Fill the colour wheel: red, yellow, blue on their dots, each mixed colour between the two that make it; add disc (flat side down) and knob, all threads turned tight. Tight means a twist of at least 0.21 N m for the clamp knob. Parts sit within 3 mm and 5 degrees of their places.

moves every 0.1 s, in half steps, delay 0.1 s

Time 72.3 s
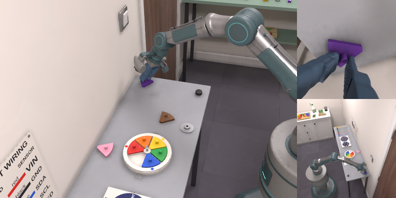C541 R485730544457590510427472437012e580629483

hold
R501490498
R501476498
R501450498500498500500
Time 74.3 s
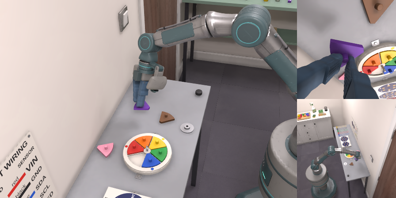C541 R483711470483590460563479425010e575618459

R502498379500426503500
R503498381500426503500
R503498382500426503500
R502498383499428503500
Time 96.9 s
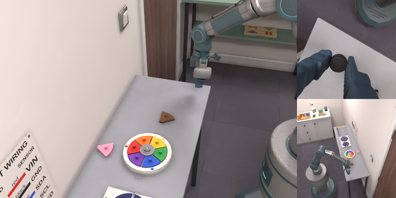C541 R548714509499600494495494400030e609597462

R427488388500438500500
R424498383498434500500
R424498382498432502500
R425500384497432501500
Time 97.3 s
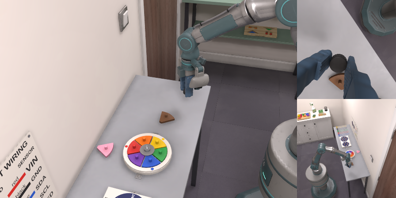C541 R533712488503600495537494407030e604597454

R425498383499434502500
R424498384499434502500
R423498382499434502500
R424500384497432500500
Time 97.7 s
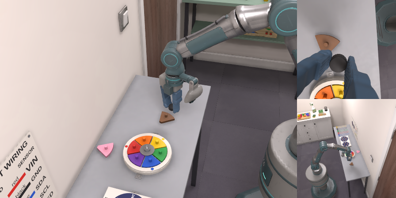C541 R516712462505600497579494438030e594600444

R424500384498432501500
R425498384498434501500
R429506392498438501500
R436520407498446501500
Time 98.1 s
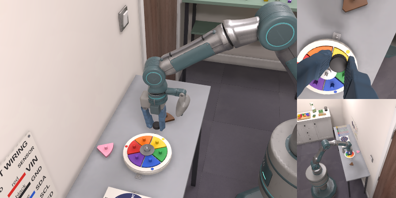C541 R502712442507600499596493475030e586605437

R455534434498460500500
R478536466500480502500
R494528490
R500512500498500502500
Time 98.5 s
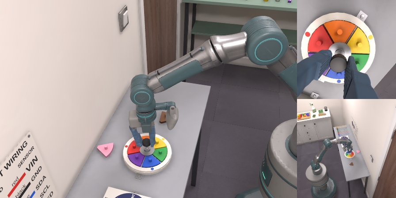C541 R494719430507600501600493498030e576612430

hold
hold
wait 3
R502498504
hold
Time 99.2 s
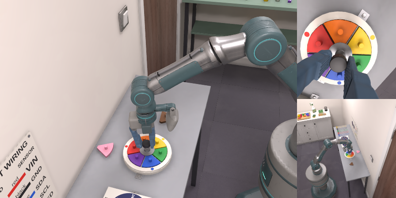C541 R494719430507600500600493498030e576612431

hold
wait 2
R504500502498500498500
R504504502
R504508502498500498500
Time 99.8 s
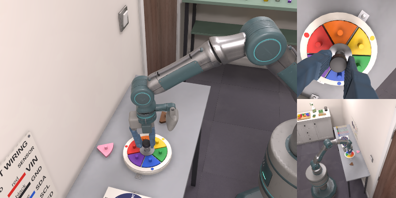C541 R495720431508600499600492498030e575613431

R504510502498500498500
R502510502
R502508502
R502506500
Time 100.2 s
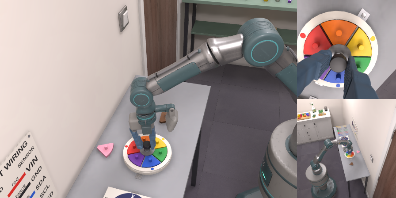C541 R495722431509600498600491498030e574614431

R502504500
R502504502
hold
hold
R502504496500536500500
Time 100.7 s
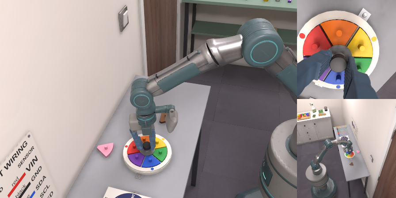C541 R495723431508600498600492498030e574614431

R500504492500574500500
R497504488498606500500
R495504489498618501500
R491504491498628501500
